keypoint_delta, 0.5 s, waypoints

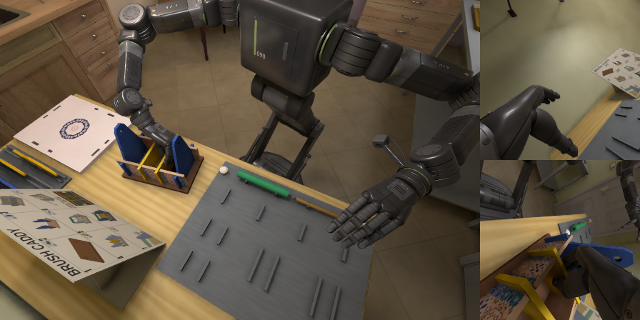R -262 653 459, -9 89 -44, 100 6 -7, 2, tips 16 37 123, 21 56 126, 4 53 125, -13 49 121, -28 51 109. L 200 450 150, -60 71 -38, 60 71 38, 96, tips 15 12 123, 21 -104 125, 4 -105 125, -13 -106 122, -28 -104 102. Base. Camera 720, -1 82 57, 100 1 0

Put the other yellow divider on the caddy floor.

R500513501505501501496501501t503538478i498475487m501490494r502493497l500501500 L501500501497496498502502501t500500500i500498500l500501500 B500500500
